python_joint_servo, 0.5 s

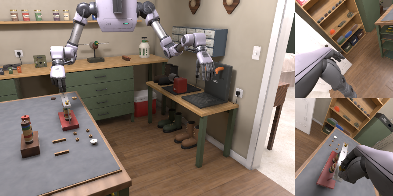R joints -3 24 114 22 -72 5, 467 -360 185, 1 0 -100, 100 9 1, 5, tips 16 35 124, 21 54 125, 5 56 125, -12 43 56, -28 40 51. L joints 24 25 91 25 -78 0, 592 425 254, 0 0 -100, -100 0 0, 96, tips 15 12 123, 26 -105 124, 5 -106 125, -16 -106 122, -40 -102 103. Torso joints 754. Base. Camera 1714 -135 584, -91 20 -36, 21 98 0
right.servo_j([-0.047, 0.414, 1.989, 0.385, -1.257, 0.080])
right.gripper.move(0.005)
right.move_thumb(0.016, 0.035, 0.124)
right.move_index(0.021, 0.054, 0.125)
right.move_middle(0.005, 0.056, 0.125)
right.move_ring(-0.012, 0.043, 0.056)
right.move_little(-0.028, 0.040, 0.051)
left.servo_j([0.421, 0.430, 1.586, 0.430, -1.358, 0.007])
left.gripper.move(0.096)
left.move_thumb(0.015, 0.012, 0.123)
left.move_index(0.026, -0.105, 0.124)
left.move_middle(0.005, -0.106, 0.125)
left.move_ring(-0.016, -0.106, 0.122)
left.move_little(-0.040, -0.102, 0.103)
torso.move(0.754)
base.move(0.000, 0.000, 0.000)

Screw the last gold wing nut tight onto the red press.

right.servo_j([-0.042, 0.421, 1.989, 0.393, -1.263, 0.084])
right.gripper.move(0.000)
right.move_thumb(0.016, 0.048, 0.120)
right.move_index(0.021, 0.050, 0.124)
right.move_middle(0.005, 0.047, 0.121)
right.move_little(-0.027, 0.040, 0.051)
